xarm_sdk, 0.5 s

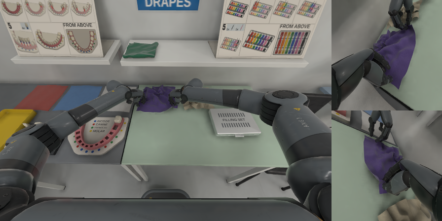R 659 -55 809, 0 0 -100, 63 78 0, 0, tips 17 40 122, 24 56 124, 6 55 123, -14 43 56. L 659 169 812, 0 -1 -100, -75 67 -1, 19, tips 17 -29 124, 25 -65 125, 6 -65 125, -13 -41 67. Base. Head 0 52. Camera 126 0 1421, 61 0 -79, 0 -100 0
right.set_servo_cartesian([658.8, -55.1, 808.7, -179.9, 0.0, 140.9])
right.set_gripper_position(0)
right.move_thumb(17.4, 40.1, 121.8)
right.move_index(24.3, 56.2, 123.7)
right.move_middle(5.6, 55.0, 123.2)
right.move_ring(-13.5, 42.6, 56.4)
left.set_servo_cartesian([658.7, 168.8, 812.0, -179.5, -0.7, -131.8])
left.set_gripper_position(170)
left.move_thumb(16.7, -29.1, 123.6)
left.move_index(25.1, -64.8, 124.8)
left.move_middle(5.6, -64.7, 124.6)
left.move_ring(-13.1, -40.6, 66.7)
base.move(0.0, 0.0, 0.0)
head.move(0.1, 52.1)

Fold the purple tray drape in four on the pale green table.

right.set_servo_cartesian([658.3, -55.1, 809.0, -179.9, 0.0, 140.9])
right.move_thumb(18.4, 49.9, 118.5)
right.move_index(24.4, 51.4, 122.0)
right.move_middle(5.6, 51.0, 121.0)
right.move_ring(-13.4, 42.6, 56.3)
left.set_servo_cartesian([658.0, 169.1, 798.3, -179.5, -0.5, -131.7])
left.set_gripper_position(408)
left.move_thumb(16.7, -15.0, 123.6)
left.move_index(26.1, -77.8, 124.8)
left.move_middle(5.6, -77.7, 124.6)
left.move_ring(-13.2, -40.6, 66.0)
